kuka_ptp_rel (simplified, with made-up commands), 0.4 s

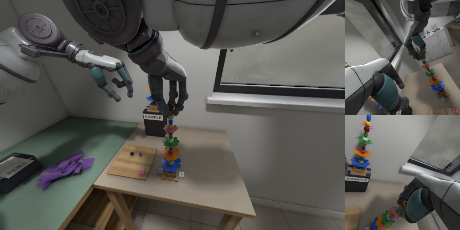R joints 157 17 -89 118 92 -111 130, 563 78 1111, 4 -1 -100, 83 -56 4, 5, tips 22 47 153, 33 72 154, 9 73 154. L joints 112 71 -48 111 122 -71 -28, 636 268 1121, 10 -27 -96, -33 90 -28, 13, tips 21 -34 153, 23 -82 155, 8 -54 93. Torso joints 296. Base. Head 10 30. Camera 263 16 1270, 85 15 -50, 17 -99 0

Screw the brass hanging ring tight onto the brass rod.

R: PTP_REL {A1 -2.53, A2 5.64, A3 3.38, A4 5.56, A5 -8.46, A6 8.45, A7 -19.67}
R: GRIP(7.7)
R: SET_thumb({thumb_x -0.9, thumb_y -15.2, thumb_z 4.9})
R: SET_index({index_x 1.5, index_y 9.0, index_z 3.0})
R: SET_middle({middle_x 0.2, middle_y 8.0, middle_z 3.2})
L: PTP_REL {A1 -0.09, A2 0.07, A3 0.02, A4 -0.10, A5 0.10, A6 0.00, A7 -0.17}
L: GRIP(13.5)
